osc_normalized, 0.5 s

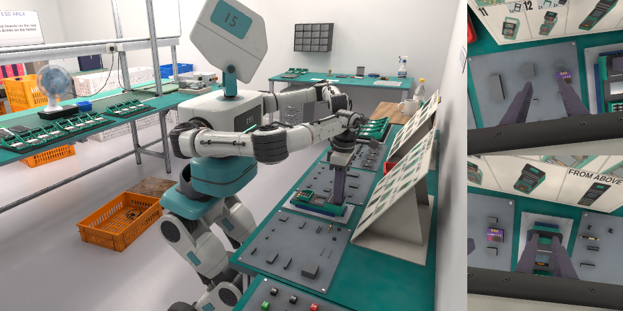R 480 -9 815, 1 0 -100, -1 -100 0, 27. L 458 162 830, 18 0 -98, -1 -100 0, 52. Base. Camera 659 -983 1361, -47 79 -39, 87 50 -3

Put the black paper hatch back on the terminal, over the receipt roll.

[0.000, -0.001, 0.080, 0.000, 0.000, 0.000, 0.99, 0.000, 0.000, 0.000, 0.000, 0.000, 0.000, 0.18, 0.000, 0.000, 0.000]
